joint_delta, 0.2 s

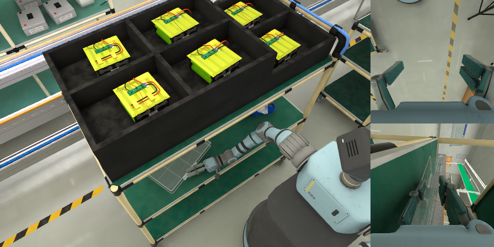R joints -28 41 77 -128 -28 -98, 351 -510 648, 96 -23 -17, 18 3 98, 31. L joints 62 0 39 0 -101 0, 552 212 734, 0 0 -100, 0 100 0, 120. Torso joints 190. Camera 645 41 2032, -27 -50 -82, -84 54 -6

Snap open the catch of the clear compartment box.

R503500499502505498500 L501500499500501500500
